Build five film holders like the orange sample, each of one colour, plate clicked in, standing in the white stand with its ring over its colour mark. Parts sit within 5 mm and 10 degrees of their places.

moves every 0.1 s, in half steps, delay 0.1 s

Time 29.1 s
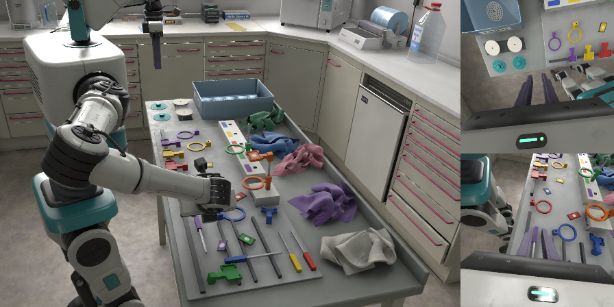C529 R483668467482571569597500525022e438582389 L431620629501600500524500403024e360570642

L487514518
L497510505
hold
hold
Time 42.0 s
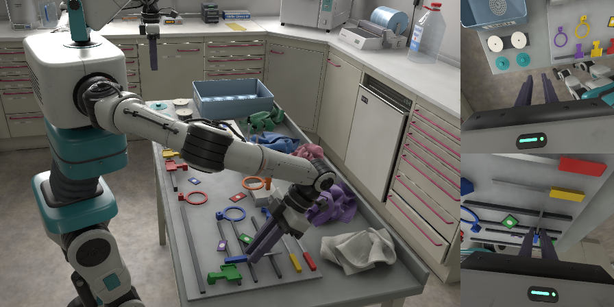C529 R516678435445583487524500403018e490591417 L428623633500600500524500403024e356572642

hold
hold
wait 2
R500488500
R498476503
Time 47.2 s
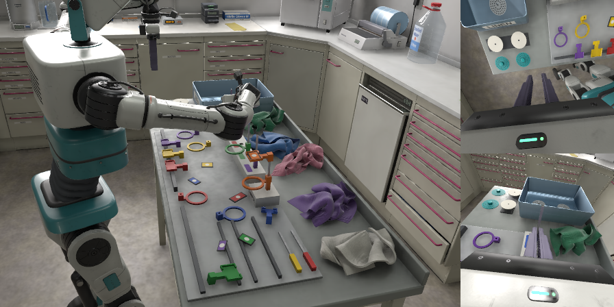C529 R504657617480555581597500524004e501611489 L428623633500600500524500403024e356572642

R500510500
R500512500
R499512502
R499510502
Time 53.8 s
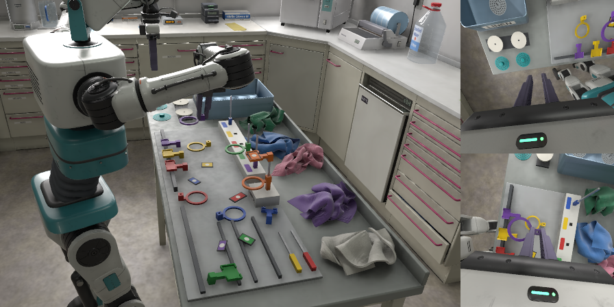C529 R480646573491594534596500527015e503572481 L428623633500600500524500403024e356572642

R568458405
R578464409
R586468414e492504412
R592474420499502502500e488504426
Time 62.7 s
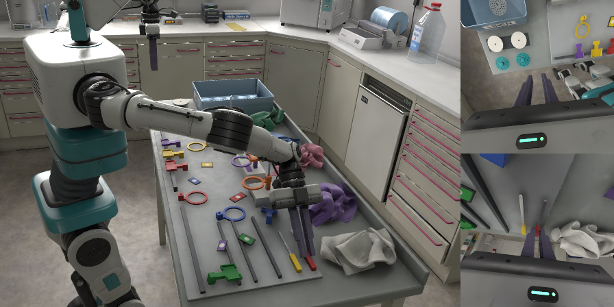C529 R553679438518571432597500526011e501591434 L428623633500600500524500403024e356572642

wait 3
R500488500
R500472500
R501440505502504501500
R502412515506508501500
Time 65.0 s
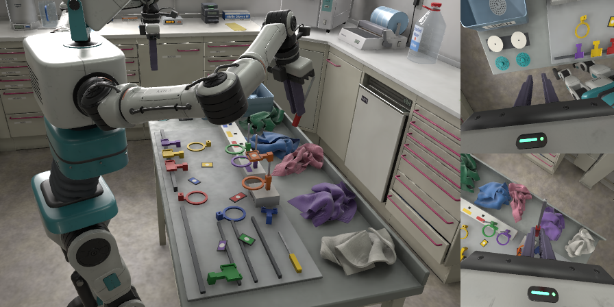C529 R549611513534591522557499418011e497571432 L428622633500600500524500403024e356572642

R468512597519538465500e518474564
R464520595514534469500e523474590
R458536594510524480500e523484609
R453548595504514489500e519494613
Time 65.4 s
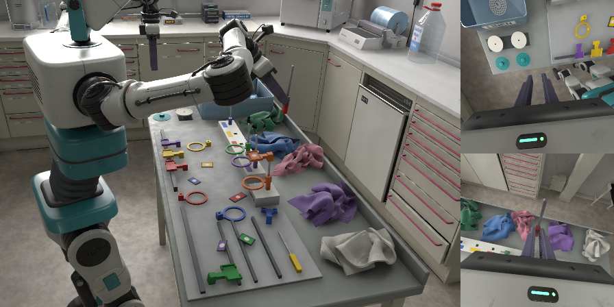C529 R542613535563575520531499405011e501566446 L428622633500600500524500403024e356572642

R448558592503506495500e511504614
R444566590
R444574583
R442584577500500500500
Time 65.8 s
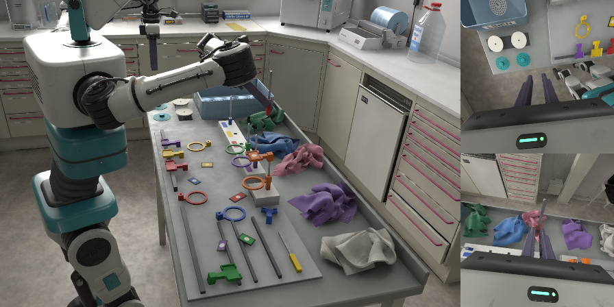C529 R531625555568571517524500403011e503567471 L428622633500600500524500403024e356572642

R446590571
R449594563e484548590
R456594551e483546571
R466588538
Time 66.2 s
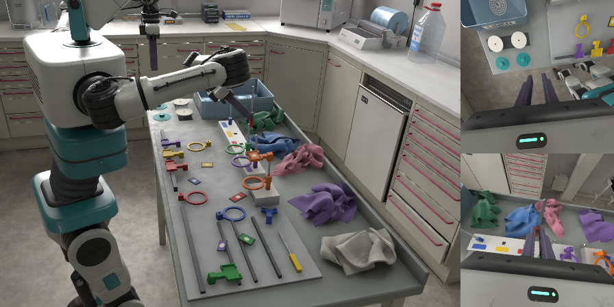C529 R519645570568571516524499403011e501576493 L428623633500600500524500403024e356572642

R479566523
R489542510
R496520502
R500506500
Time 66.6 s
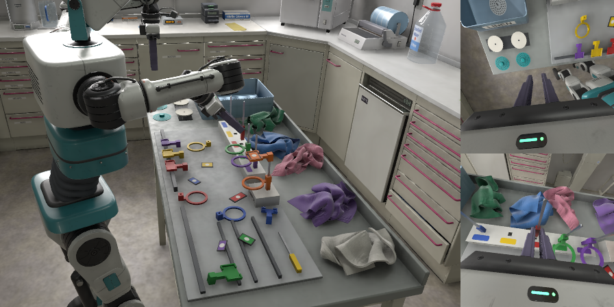C529 R513660576568571517524500403011e498585501 L428623633500600500524500403024e356572642

R500502500
hold
hold
hold
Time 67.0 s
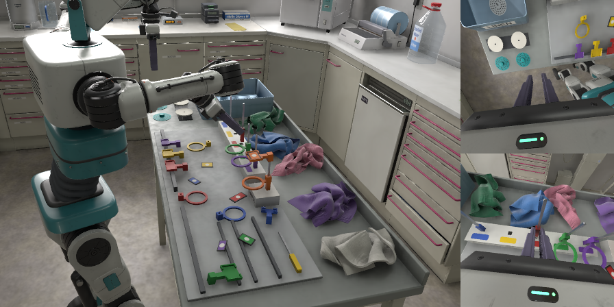C529 R513661576568571517524500403011e498586501 L428623633500600500524500403024e356572642

hold
R498502499
R498506499
R498510499
R500512500
R500512500
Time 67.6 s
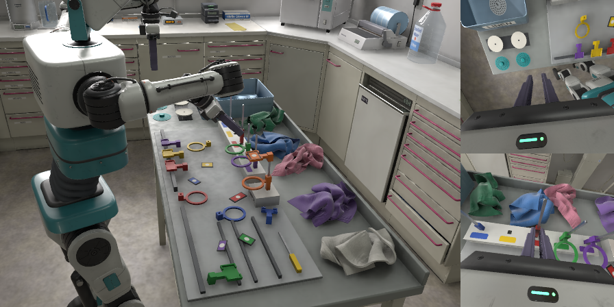C529 R513662576568571517524500403011e498586502 L428623633500600500524500403024e356572642

R500510500
R500510500
R500510500
R500510500
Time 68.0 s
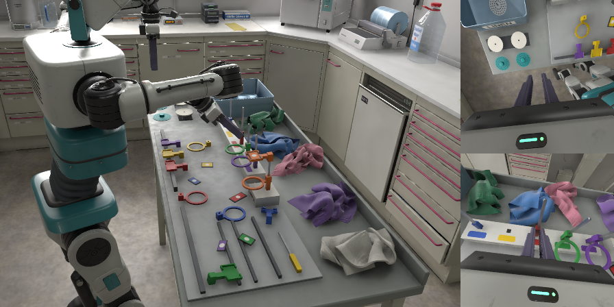C529 R513665576568571517524500403011e498588502 L428623633500600500524500403024e356572642

R500510500
R500512500
R500512500
R500510500
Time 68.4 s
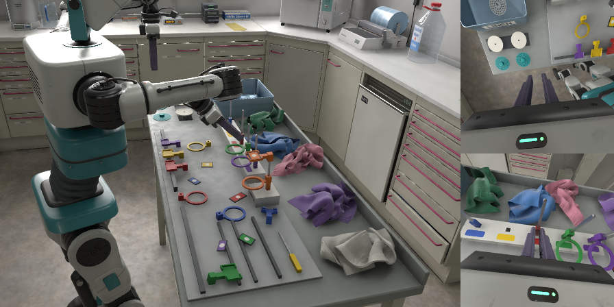C529 R513667576568571517524500403011e498589502 L428623633500600500524500403024e356572642

R500510500
R500510500
R500510500
R500508500500500500510
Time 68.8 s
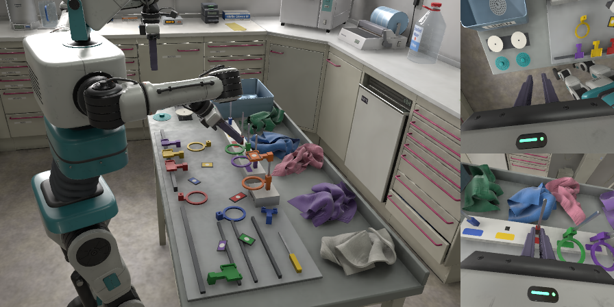C529 R513669576568571517524500403011e498591503 L428623633500600500524500403024e356572642

hold
hold
hold
hold
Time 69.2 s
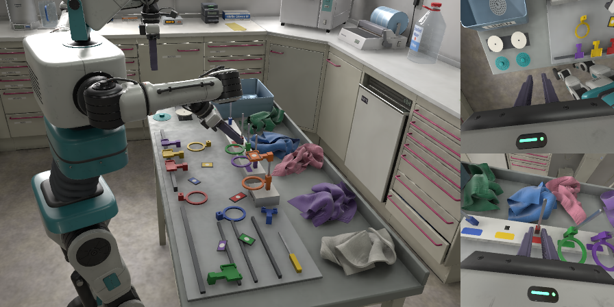C529 R513670576568571517524500403021e498591503 L428623633500600500524500403024e356572642

hold
hold
hold
hold
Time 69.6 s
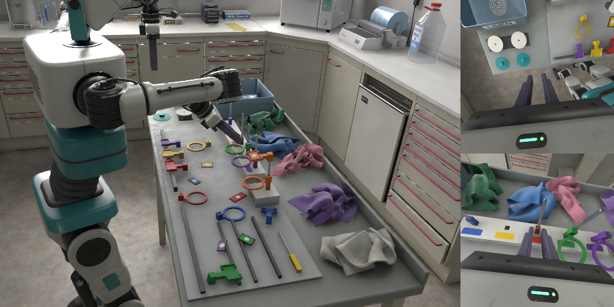C529 R513670576568571517524500403021e498591503 L428623633500600500524500403024e356572642

hold
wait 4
R492492498
R484482495
R471468490
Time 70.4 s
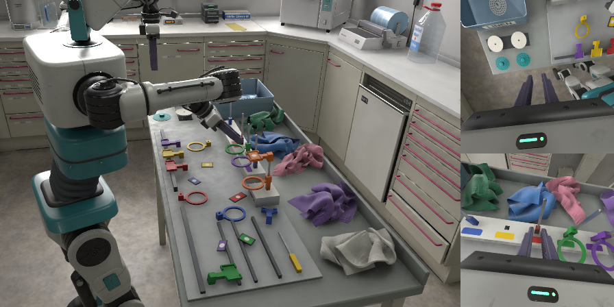C529 R512669576568571517524500403021e498591503 L428623633500600500524500403024e356572642

R465452481
R474432457e510450471
R491422429500500500504
R507420411
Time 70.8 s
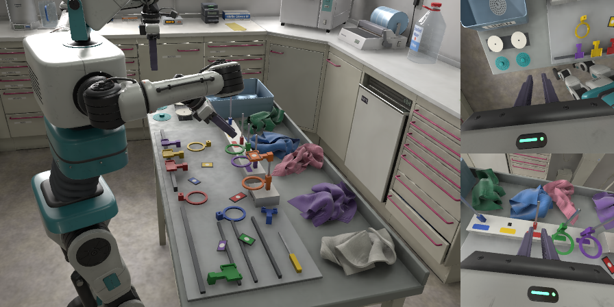C529 R506657569568571517525500403021e500581496 L428623633500600500524500403024e356572642

R517426401
R525434396
R529442389e509462375
R533450387e499470365
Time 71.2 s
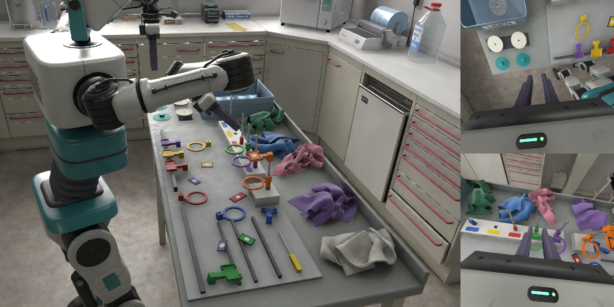C529 R509643550568571518525501403025e504574478 L428623633500600500524500403024e356572642

R535458386e488486356
R539466384e474504347
R540474382497504501500e462518349
R540482377497516501500e456528371
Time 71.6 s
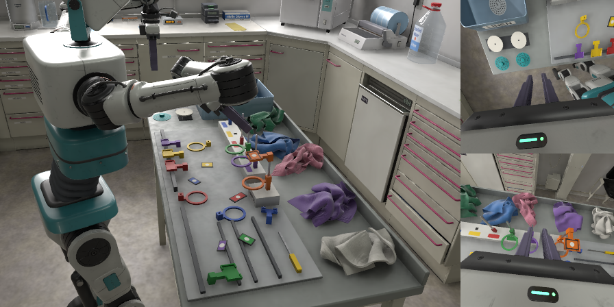C529 R517633525568571518525501403025e502571446 L428623633500600500524500403024e356572642

R542490374500532500500e456530402
R543500372500554500500e472522441
R543508370498570499500e488514477
R540516370498578499500e497512493
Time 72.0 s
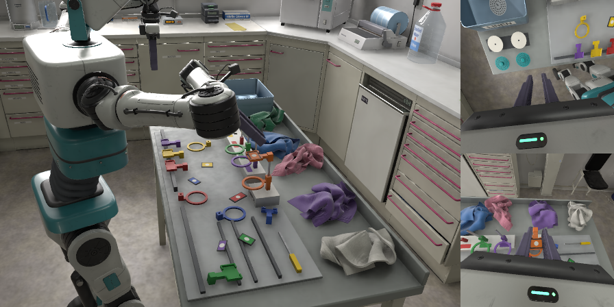C529 R526631498570571502503501400025e493577423 L428622633500600500524500403024e356572642

R536524373498582499500e503514499
R534534376498582499500e505516503
R532542379498582499500e505516503
R528552386498580499500e506514506
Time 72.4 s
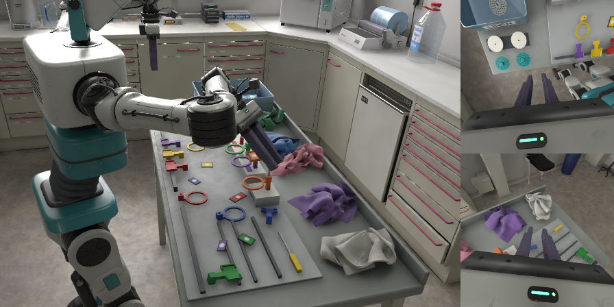C529 R535636471559572463447500415025e492580421 L428622633500600500524500403024e356572642

R526560394498578499500
R522570404498570499500
R521580415498560499500
R519586432498540499500
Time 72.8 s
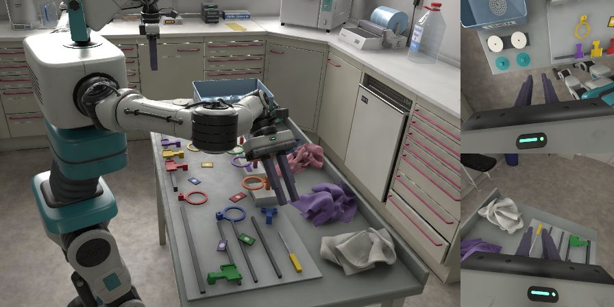C529 R540649448529571436409499458025e494584422 L428623633500600500524500403024e356573642

R516584449498520499500
R510564471
R506540490
R503520499
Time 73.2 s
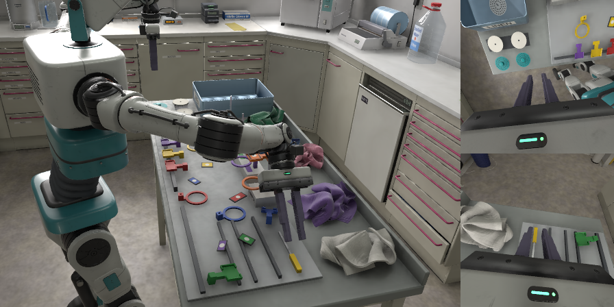C529 R544667436516570431403499477025e496590424 L428622633500600500524500403024e356573642

hold
hold
hold
hold
hold
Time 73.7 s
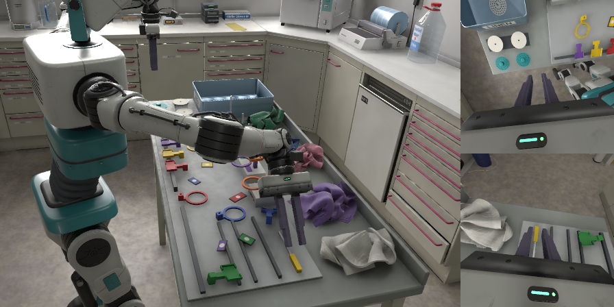C529 R544668436517571431403500476025e496590424 L428623633500600500524500403024e356573642

hold
R499516502
R499532502
R500540500
R500538500e510508515
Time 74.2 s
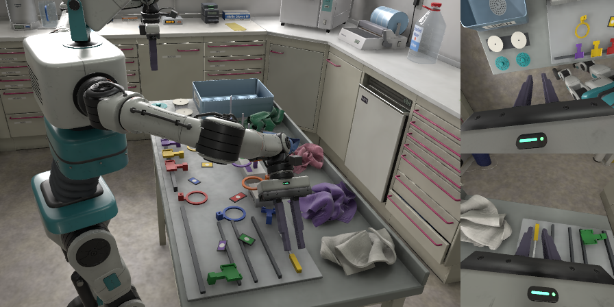C529 R544673436516571431403500476025e496591425 L428623633500600500524500403024e356573642

R500530500e506504510
R502520501e505500508
R502510501e501502503
Re498504496
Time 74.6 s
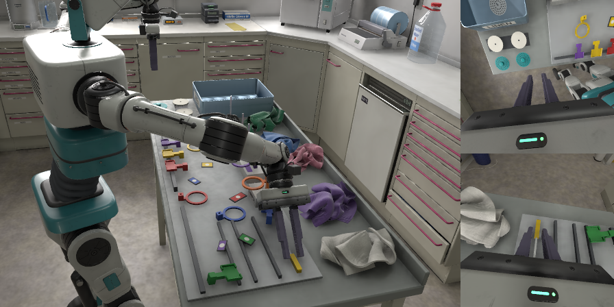C529 R544679436517570431403500476025e498593428 L428623633500600500524500403024e356572642

hold
hold
R500500500
R500502500500500500475
hold
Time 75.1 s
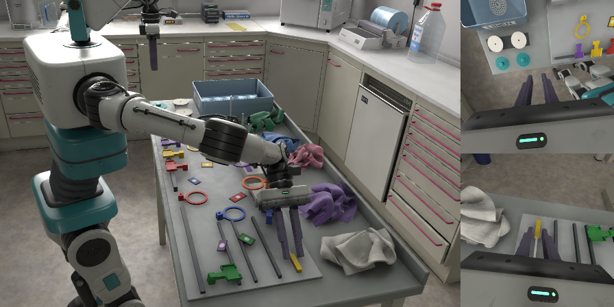C529 R544679436517571431403500476025e498593428 L428623633500600500524500403024e356572642

R500500500
hold
hold
hold
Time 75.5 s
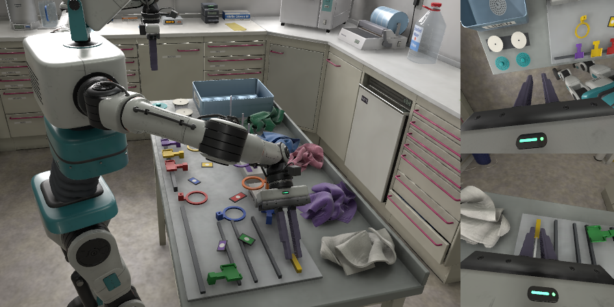C529 R544679436517571431403500476011e498593428 L428623633500600500524500403024e356572642

hold
hold
R500488500
R497474501
R487458511503496499500
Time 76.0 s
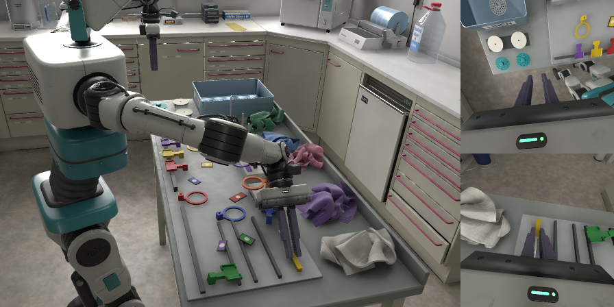C529 R544677436517571431403500476011e497593427 L428623633500600500524500403024e356572642

R474446524503490499500
R455450545508472502500
R437462567514452508500e467486454
R433474577518432513500e456492446
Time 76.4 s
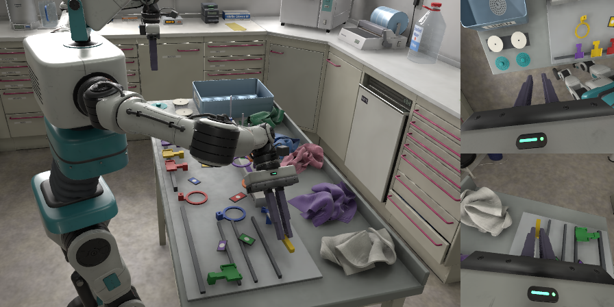C529 R536667443527574439408501461011e493590421 L428623633500600500524500403024e356572642

R439482580520422517500e447502441
R441488584520416521500
R441488588518414525500
R438488589513414529500
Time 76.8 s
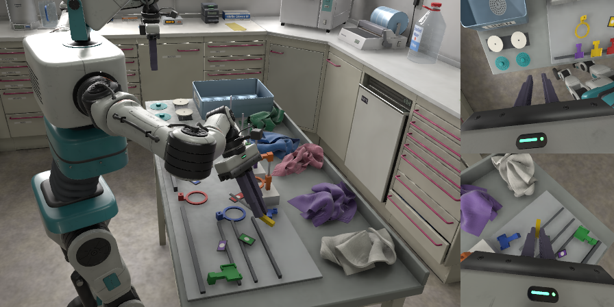C529 R522663461543586472446500416011e483590409 L428623633500600500524500403024e356572642

R440490590510412529500
R440492590505412531500
R440490590500414531500
R442490589496414530500
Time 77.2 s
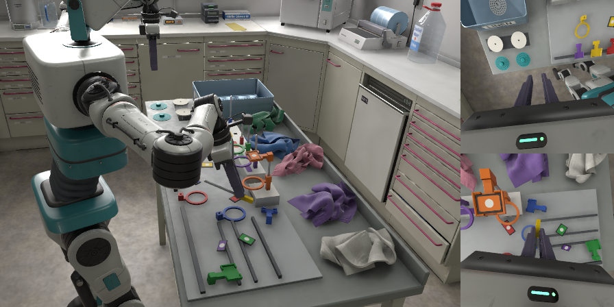C529 R509660480531595501508499400011e477591404 L428622633500600500524500403024e356572642

R445490588492414530500e562462560
R448492588486414527500e574448586
R454492585482414522500
R460490583479414520500
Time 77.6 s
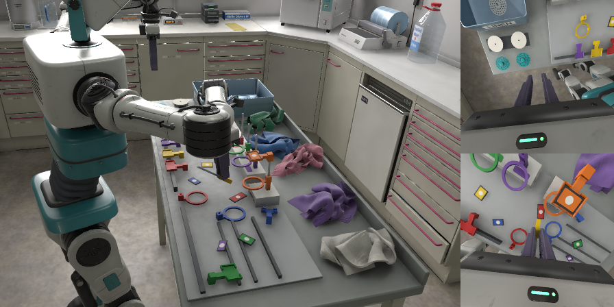C529 R497658499508600505567499426011e490583417 L428623633500600500524500403024e356572642

R464490583478416517500
R470492582477416512500
R476492583474416508500
R485494584473416502500e513478662
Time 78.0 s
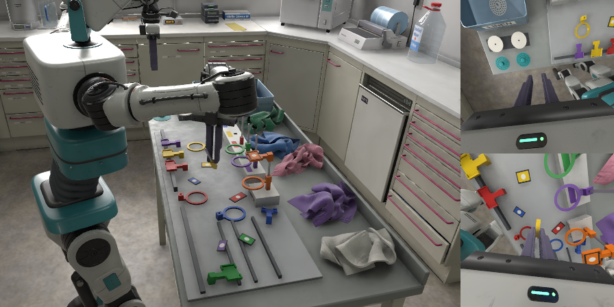C529 R490656517498599488598499481011e504575448 L428622633500600500524500403024e356573642

R491494585473416498500
R497494587474416494500
R505494589476416490500
R512494593479416485500
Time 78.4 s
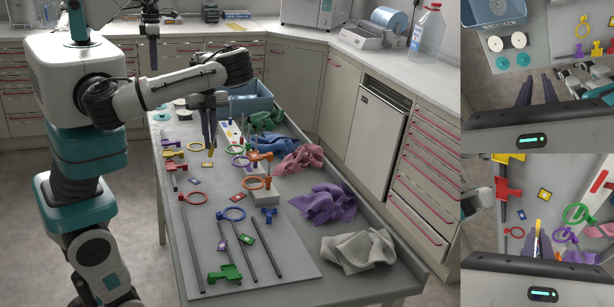C529 R488655536514595470591500542011e503572483 L428623633500600500524500403024e356572642

R517496596481414482500
R522496599483412478500
R527498602485412475500e451488571
R534498607491414472500e458486552
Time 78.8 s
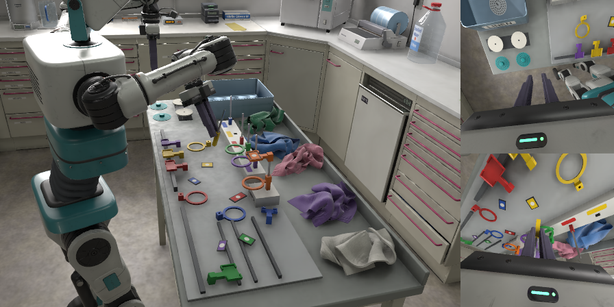C529 R492654557545586476547501588011e493572507 L428623633500600500524500403024e356572642

R538500609496416472500
R545504615499422474500
R550510619503434479500
R551520605503458488500
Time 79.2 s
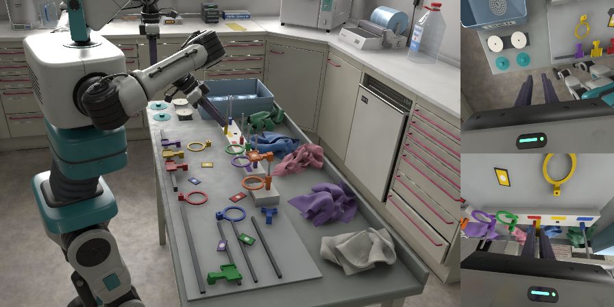C529 R500655581567574507489501599011e485571516 L428623633500600500524500403024e356572642

R548528584503480495500
R532526552
R516518521503498499500
R505508503
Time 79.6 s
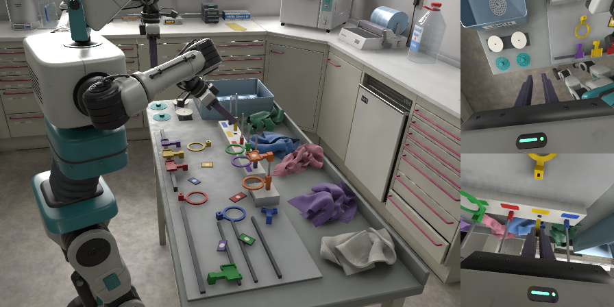C529 R508660597568571517476500597011e482578521 L428623633500600500524500403024e356572642

R503504499
hold
hold
hold
hold
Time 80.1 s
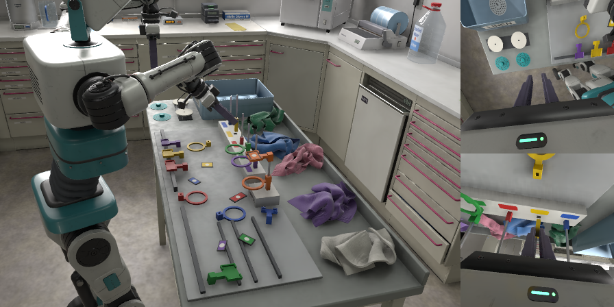C529 R508661597569571517476500597011e482579521 L428623633500600500524500403024e356572642

R498504499
R498510499
R498512499
R500510500
R500510500499500502500
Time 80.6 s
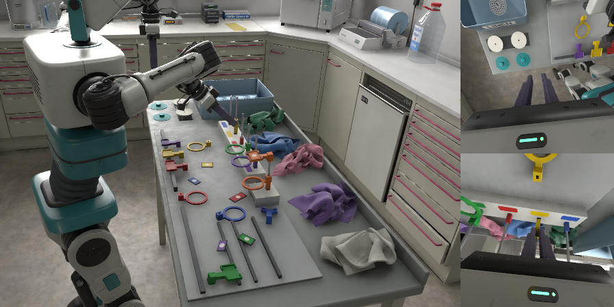C529 R508662596569571517476500597011e482580521 L428623633500600500524500403024e356572642

R500512500e504518500
R500512500e508524498
R501512498e507518497
R500510500e503512499
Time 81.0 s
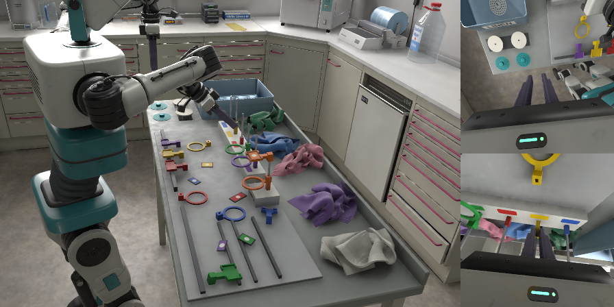C529 R508665597568571517476500597011e483583521 L428622633500600500524500403024e356572642

R500510500
R500510500
R500512500
R500512500
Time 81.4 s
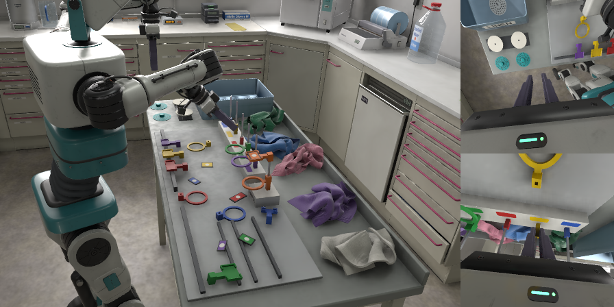C529 R508667596568571517476500597011e483585521 L428623633500600500524500403024e356572642

R500510500
R500510500
R500510500500500500510
hold
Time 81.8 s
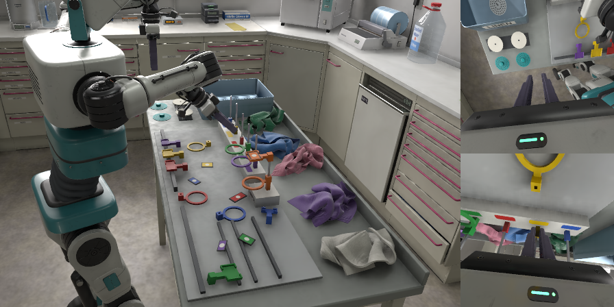C529 R508669597568571517476500597011e483587522 L428623633500600500524500403024e356572642

hold
hold
hold
hold
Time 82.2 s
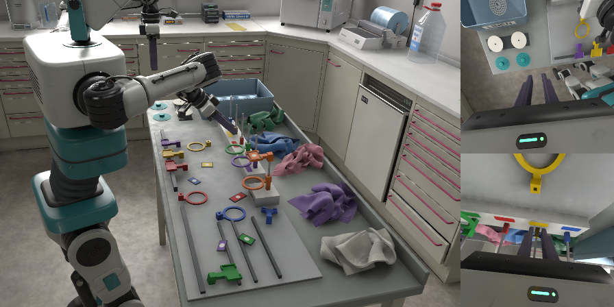C529 R508670597568571517476500597021e483587522 L428623633500600500524500403024e356572642

hold
hold
hold
hold
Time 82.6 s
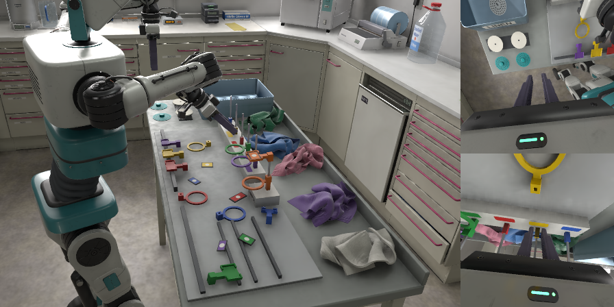C529 R508670597568571517476500597021e483587522 L428623633500600500524500403024e356572642

hold
hold
hold
R494494499
